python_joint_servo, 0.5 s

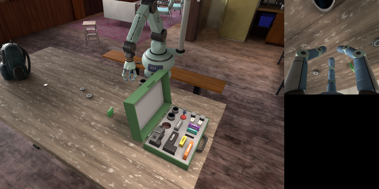R joints 15 26 103 5 40 -31, 479 -126 152, 6 0 -100, 97 22 6, 33, tips 0 -24 146, 21 12 147, -21 12 146. Torso joints 275. Base. Camera 1642 256 921, -78 -19 -60, -25 97 1
arm.servo_j([0.260, 0.462, 1.792, 0.084, 0.697, -0.540])
arm.gripper.move(0.033)
arm.move_thumb(0.000, -0.024, 0.146)
arm.move_index(0.021, 0.012, 0.147)
arm.move_middle(-0.021, 0.012, 0.146)
torso.move(0.275)
base.move(0.000, 0.000, 0.000)

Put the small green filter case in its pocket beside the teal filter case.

arm.servo_j([0.271, 0.660, 1.457, 0.172, 0.672, -0.381])
